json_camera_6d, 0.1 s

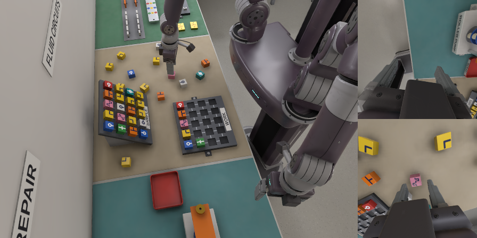R -32 -230 1113, 2 54 84, 13 -83 54, 50. L 269 212 691, 2 53 85, -100 -7 7, 94. Base. Camera 868, -2 -54 -84
{"right": {"position": [-0.032, -0.230, 1.113], "rotation": [-0.991, -0.097, 0.088, 0.130, -0.833, 0.538], "gripper": 0.050}, "left": {"position": [0.269, 0.212, 0.691], "rotation": [-0.095, 0.846, -0.525, -0.995, -0.068, 0.070], "gripper": 0.094}, "base": [0.000, 0.000, 0.000]}

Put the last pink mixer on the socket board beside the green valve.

{"right": {"position": [-0.033, -0.216, 1.128], "rotation": [-0.991, -0.098, 0.087, 0.129, -0.833, 0.537], "gripper": 0.042}, "left": {"position": [0.269, 0.212, 0.691], "rotation": [-0.094, 0.846, -0.525, -0.995, -0.068, 0.070], "gripper": 0.094}, "base": [0.000, 0.000, 0.000]}
